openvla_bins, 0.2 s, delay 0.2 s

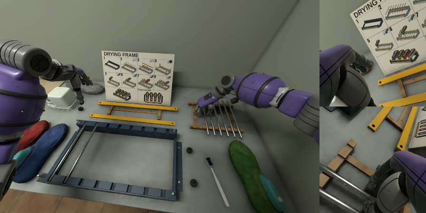R 257 40 661, 24 66 71, -97 8 25, 20, tips 15 29 125, 23 64 125, 6 64 125, -10 40 66. L -310 -63 484, 0 66 75, 13 75 -65, 96, tips 15 12 123, 21 -106 124, 4 -106 125, -12 -107 122. Base. Head -7 49. Camera 551, 0 -66 -75

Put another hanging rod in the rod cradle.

128 128 128 128 128 128 10 128 129 128 128 125 128 128 125 128 128 128 128 128 128 128 128 128 128 255 128 128 128 128 128 128 128 128 128 128 128 128 128 128 128 128 128
